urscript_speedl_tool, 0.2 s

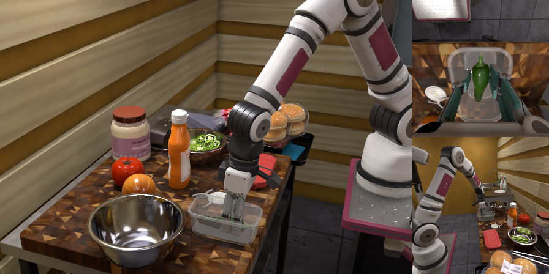R 76 617 866, -7 100 3, -34 0 -94, 38. Camera 691, 1 43 90, 100 -2 0

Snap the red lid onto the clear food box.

speedl(in_tool([0.000, 0.000, 0.000, 0.00, 0.00, 0.00]), a=5)
rq_move(158)
